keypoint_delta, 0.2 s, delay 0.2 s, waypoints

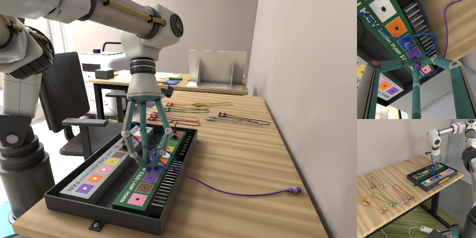R -67 271 421, 7 93 -37, 25 -37 -89, 7, tips 0 -11 198, 11 5 199, -6 3 198. Base. Camera 346, 1 36 93, 100 -2 0

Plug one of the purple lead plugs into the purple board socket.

R503508498497502504499498496t501514496i475487488m518490492 B500500500
